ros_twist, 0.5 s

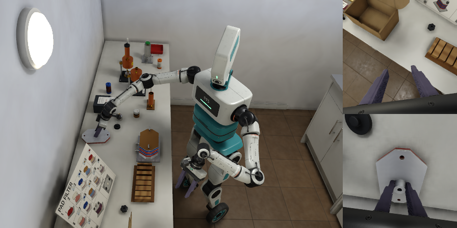R 660 -441 34, 34 -22 -91, 53 85 0, 29. L 509 301 204, 41 5 -91, 13 -99 0, 60. Base. Camera 1138 944 1553, -46 -58 -68, -82 56 7

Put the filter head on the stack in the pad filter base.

right_twist: {linear: {x: -0.052, y: 0.059, z: 0.176}, angular: {x: 0.00, y: -0.01, z: 0.32}}
right_gripper: {position: 0.000}
left_twist: {linear: {x: 0.000, y: 0.000, z: 0.000}, angular: {x: 0.00, y: 0.00, z: 0.00}}
left_gripper: {position: 0.060}
cmd_vel: {linear: {x: 0.000, y: 0.000}, angular: {z: 0.000}}
